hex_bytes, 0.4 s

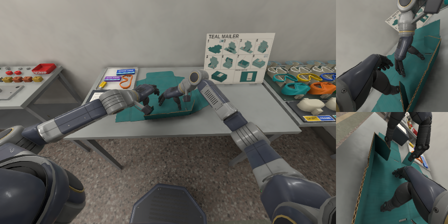R 11 503 458, -3 100 3, -97 -4 26, 96, tips 15 -11 123, 21 106 124, 5 105 126, -12 107 122, -28 103 103. L -76 427 427, 19 92 34, -44 39 -81, 67, tips 14 -7 125, 21 -88 125, 4 -89 125, -12 -89 122, -27 -90 109. Base. Head 7 51. Camera 518, 0 77 63, 100 0 0

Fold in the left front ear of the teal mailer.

8008008008008008000007F680A7FE8008008007F480D7F58008008008008008006787C561D8008008004BB80B811800800800800800800800800800800800800800800800800800800
